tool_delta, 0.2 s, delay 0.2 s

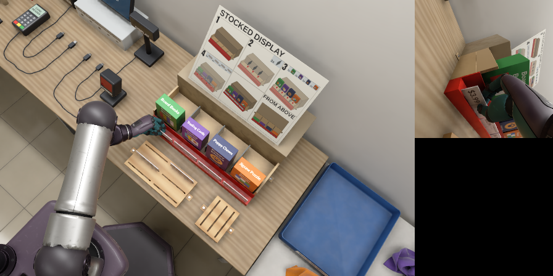R -106 1264 496, 69 72 -11, 54 -41 73, 0, tips 15 39 124, 23 52 125, 6 55 125, -10 42 56, -22 42 51. Base. Camera 1322, 6 94 35, 100 -7 0

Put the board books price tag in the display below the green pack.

R501501503494504505500t502507498i499498499m499494497r500501500l501500500 B500500500
